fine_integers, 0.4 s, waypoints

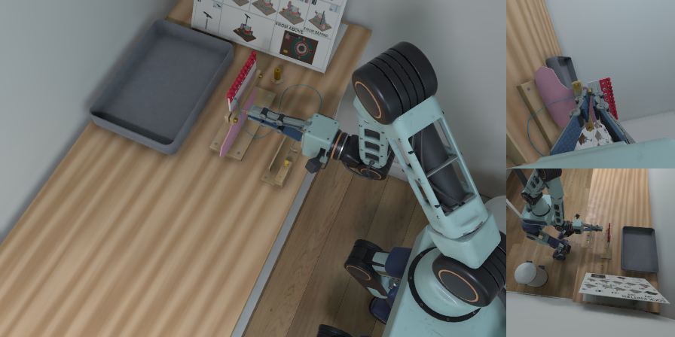R 527 -170 936, 100 1 0, 0 1 100, 8. Base. Camera 262 346 1825, 22 -39 -89, -90 -44 -3
52682,-17018,93595,11969,12207,12033,760,0,0,0

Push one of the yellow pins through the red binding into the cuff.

53130,-17024,95195,12064,12364,12038,9,8,-9,2
